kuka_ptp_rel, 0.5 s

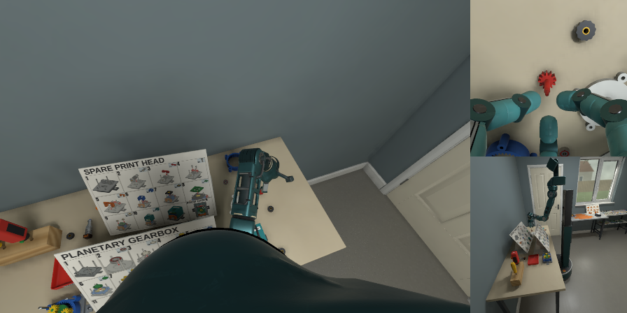R joints 23 15 90 -30 -79 -131, 455 -216 89, 0 0 -100, -29 96 0, 19, tips 0 -18 152, 16 9 152, -16 9 152. Torso joints 822. Base. Camera 99 -16 856, 55 -13 -82, -23 -97 0

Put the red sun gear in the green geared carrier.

PTP_REL {A1 0.02, A2 -0.21, A3 -5.63, A4 -0.74, A5 5.05, A6 3.06}
GRIP(19.7)
